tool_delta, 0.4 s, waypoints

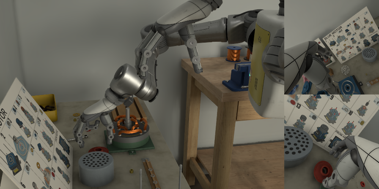R -148 513 935, 0 100 0, -99 0 -11, 71, tips 11 7 134, 26 94 136, 7 95 135, -11 44 72. L 59 191 669, 0 100 0, 97 0 24, 104, tips 9 10 133, 25 -112 135, 6 -113 135, -11 -113 131. Base. Camera 566, 0 35 94, 100 0 0

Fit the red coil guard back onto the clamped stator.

R500497522500499521501t500500500i500500500m500500500r500500500 L500500500500500500500 B500500500
